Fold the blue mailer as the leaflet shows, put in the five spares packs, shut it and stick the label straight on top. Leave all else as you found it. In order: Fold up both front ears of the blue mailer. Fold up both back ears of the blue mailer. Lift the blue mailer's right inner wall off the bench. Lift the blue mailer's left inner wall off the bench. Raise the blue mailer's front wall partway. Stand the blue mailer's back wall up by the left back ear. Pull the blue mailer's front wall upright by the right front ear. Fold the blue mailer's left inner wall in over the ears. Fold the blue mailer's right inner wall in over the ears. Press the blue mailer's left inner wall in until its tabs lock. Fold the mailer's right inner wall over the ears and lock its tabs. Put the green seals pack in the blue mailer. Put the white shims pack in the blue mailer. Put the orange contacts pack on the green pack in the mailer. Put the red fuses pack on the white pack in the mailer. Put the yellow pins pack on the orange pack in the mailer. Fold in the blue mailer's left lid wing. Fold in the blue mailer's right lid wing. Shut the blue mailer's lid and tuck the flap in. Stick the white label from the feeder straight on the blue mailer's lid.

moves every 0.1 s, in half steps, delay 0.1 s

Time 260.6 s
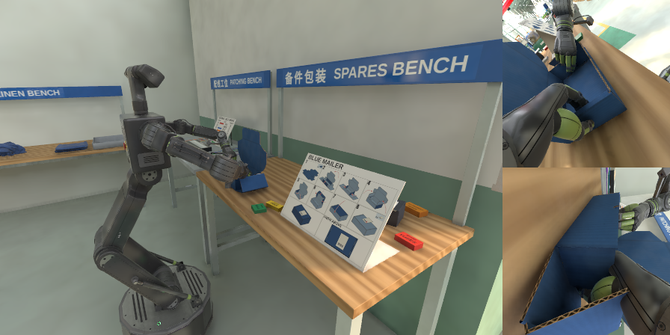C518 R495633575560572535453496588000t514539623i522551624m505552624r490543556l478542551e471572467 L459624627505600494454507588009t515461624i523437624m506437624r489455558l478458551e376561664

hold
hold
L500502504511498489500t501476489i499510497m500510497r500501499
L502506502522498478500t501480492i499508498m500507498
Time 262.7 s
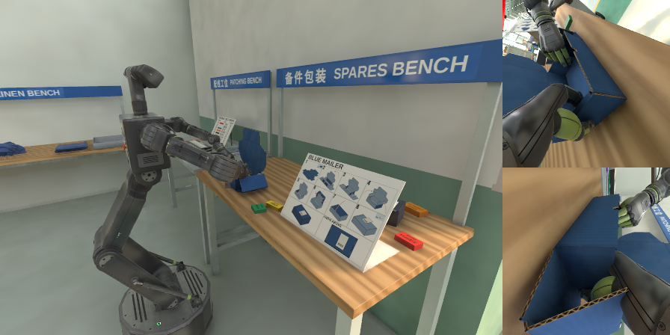C518 R495633575560572534454496589000t514539623i522551624m505552624r490543556l478542551e471572467 L461627627534592520454498589008t515461624i523439624m507439623r490456556l478459551e370557666

hold
hold
hold
hold
L498506504494498503500
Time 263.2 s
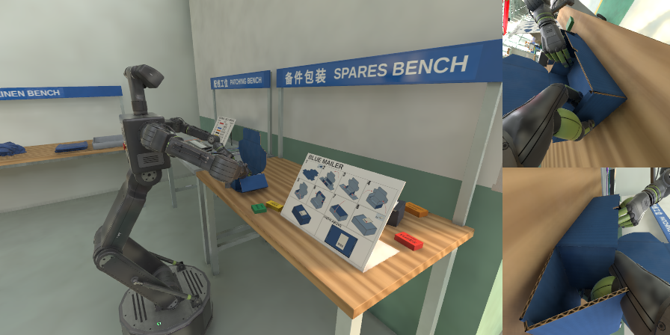C518 R495633575560572534454496589000t514539623i522551624m505552624r490543556l478542551e471572467 L461627628534592519454499589007t515461624i523439624m507439623r490456556l478459551e370558667

L498502504492498503500
L498500504492498503500
L498496504492498503500
Rt506528486i498488494 L498492502492498503500
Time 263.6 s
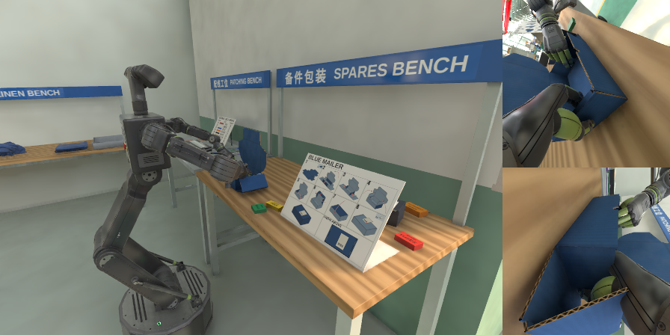C518 R495633575560572534454496589000t514539623i522551624m505552624r490543556l478542551e471572467 L461626628532593516454500589006t515461624i523439624m507439623r490456556l478459551e370558667

L498490502492498501500
Lt503468484m499511496r500501499
L498494502
Li499509497
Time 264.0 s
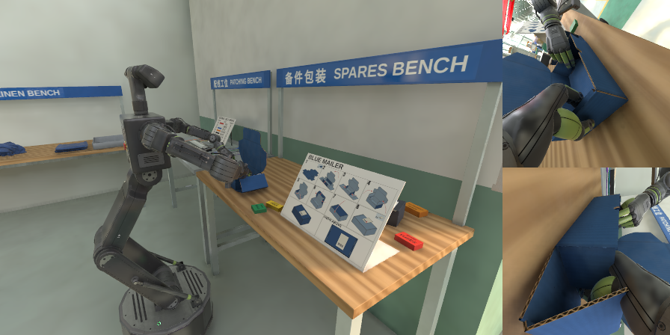C518 R495633575560572535454496589000t514539623i522551624m505552624r490543556l478542551e471572467 L461626628532594514454502589005t515460624i523441624m507440624r490456557l478459551e369558667

Lm499511495
hold
Lm499511494
hold
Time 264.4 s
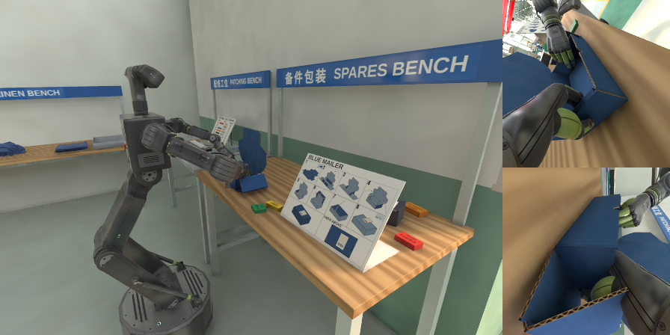C518 R495633575560572535454496589000t514539623i522551624m505552624r490543556l478542551e471572467 L461625628532594514454502589004t516459624i524441624m507440624r490456556l478459551e369558667

hold
hold
L498504500496500502500t501473487i498507498m499509496
L498512502t501475488i499505498m499508496
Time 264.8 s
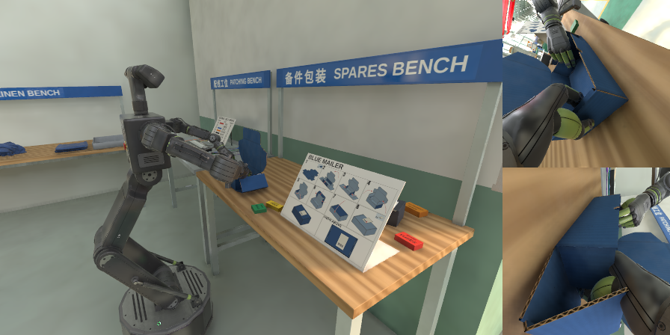C518 R495633575560572535454496589000t514539623i522551624m505552624r490543556l478542551e471572467 L461626628532594514454503589004t516459624i523441624m507440624r490456556l478459551e369559667

L498514500494498501500t500476489m499507497
L498520502494498503500t500477490i500504499
L498526502t500478490i499503499m500506497
L498532502496500506500t503478490i499505498
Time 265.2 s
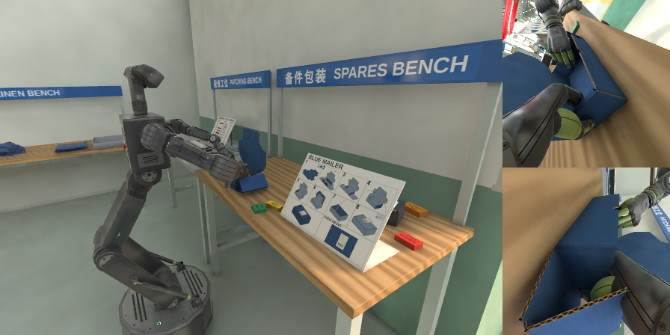C518 R495633575560572534454496589000t514539623i522551624m505552624r490543556l478542551e471572468 L461626628532594512454505589005t515461624i523441624m506441624r490456556l478459551e369560666

Lt503479491
hold
L496532504i499504499m499505498
L496532504496498506500
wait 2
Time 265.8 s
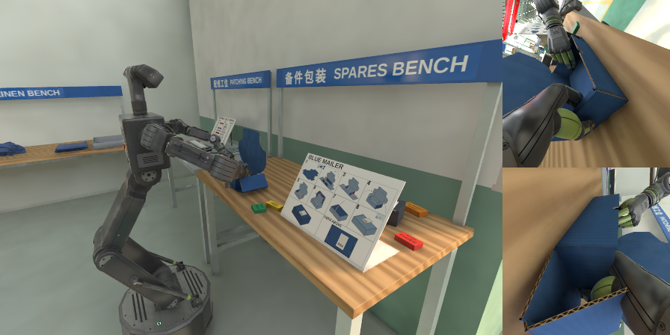C518 R495633575560572534454496589000t514539623i522551624m505552624r490543556l478542551e471572468 L461627628532594511454505589005t515461624i523442624m506441624r490456556l478459551e369560666

L496536504
L496540504
Li500503499
hold
